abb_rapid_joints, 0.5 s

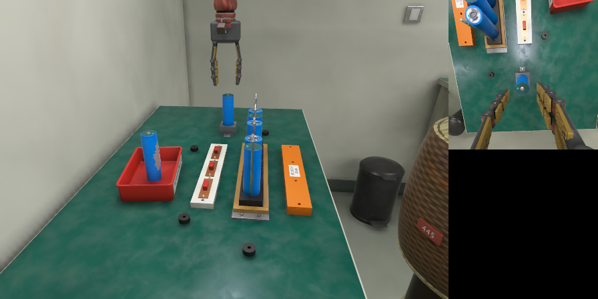R joints 53 48 7 61 0 65 57, 494 -614 197, -1 0 -100, 94 -34 -1, 60. Torso joints 292. Base. Camera 725 379 444, -19 -87 -45, -97 22 -1
MoveAbsJ [52.8,48.1,6.5,60.6,-0.2,64.9,56.9], vmax, fine, tool0;
g_MoveTo 59.6;
Set_torso [292.3];
Set_base [0.0,0.0,0.0];

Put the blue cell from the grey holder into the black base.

MoveAbsJ [53.1,49.5,5.3,62.0,-0.6,63.1,56.8], vmax, fine, tool0;
